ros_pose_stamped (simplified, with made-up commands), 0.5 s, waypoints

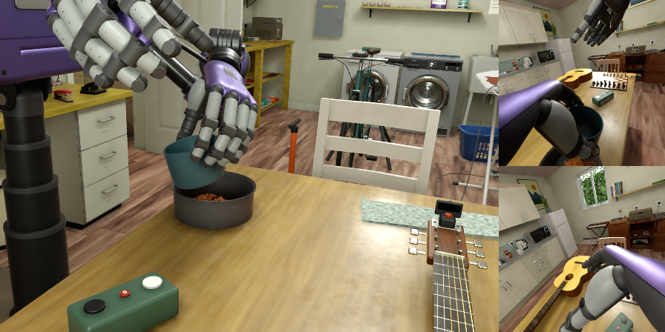R 701 -435 442, 77 11 -62, 15 -99 0, 168, tips 26 -19 216, 37 182 218, 7 183 219, -22 184 213, -49 181 180. L 579 -127 188, -22 -46 -86, -68 71 -21, 114, tips 27 -11 218, 37 -151 220, 6 -151 220, -22 -145 213, -48 -148 191. Camera 973 -1027 488, -26 91 -32, 96 29 4
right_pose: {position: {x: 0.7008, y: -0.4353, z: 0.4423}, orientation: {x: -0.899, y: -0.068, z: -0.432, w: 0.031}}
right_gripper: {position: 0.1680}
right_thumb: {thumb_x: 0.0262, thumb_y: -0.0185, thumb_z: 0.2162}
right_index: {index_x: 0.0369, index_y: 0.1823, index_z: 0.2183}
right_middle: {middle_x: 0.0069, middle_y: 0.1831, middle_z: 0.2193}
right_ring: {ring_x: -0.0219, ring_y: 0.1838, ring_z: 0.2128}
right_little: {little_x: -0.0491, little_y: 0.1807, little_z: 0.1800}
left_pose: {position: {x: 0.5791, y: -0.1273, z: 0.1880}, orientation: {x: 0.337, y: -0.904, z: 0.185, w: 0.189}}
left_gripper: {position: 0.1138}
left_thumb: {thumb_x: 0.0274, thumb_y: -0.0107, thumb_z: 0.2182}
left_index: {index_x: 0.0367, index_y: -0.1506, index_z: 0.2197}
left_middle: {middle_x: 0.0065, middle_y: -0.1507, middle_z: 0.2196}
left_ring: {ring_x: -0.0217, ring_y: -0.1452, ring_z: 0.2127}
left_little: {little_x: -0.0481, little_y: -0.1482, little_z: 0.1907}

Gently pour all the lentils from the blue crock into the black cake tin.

right_pose: {position: {x: 0.7010, y: -0.4356, z: 0.4421}, orientation: {x: -0.899, y: -0.068, z: -0.432, w: 0.032}}
left_pose: {position: {x: 0.5333, y: -0.2074, z: 0.1598}, orientation: {x: 0.266, y: -0.886, z: 0.167, w: 0.341}}
left_gripper: {position: 0.0988}
left_thumb: {thumb_x: 0.0285, thumb_y: -0.0367, thumb_z: 0.2173}
left_index: {index_x: 0.0362, index_y: -0.1376, index_z: 0.2197}
left_middle: {middle_x: 0.0069, middle_y: -0.1415, middle_z: 0.2185}
left_ring: {ring_x: -0.0217, ring_y: -0.1451, ring_z: 0.2127}
left_little: {little_x: -0.0482, little_y: -0.1483, little_z: 0.1907}
